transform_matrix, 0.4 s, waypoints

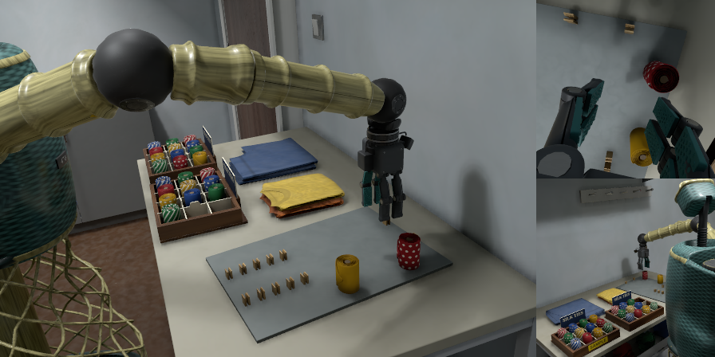R 945 -199 144, -1 0 -100, 27 -96 0, 62. Base. Camera 720 -1089 630, -1 91 -41, 100 -3 -9
matrix: 0.964 0.267 -0.009 0.945 0.267 -0.964 0.003 -0.199 -0.008 -0.005 -1.000 0.144; gripper: 0.062
base: 0.000 0.000 0.000

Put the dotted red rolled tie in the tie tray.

matrix: 0.964 0.268 0.003 0.993 0.268 -0.964 -0.003 -0.236 0.002 0.003 -1.000 0.119
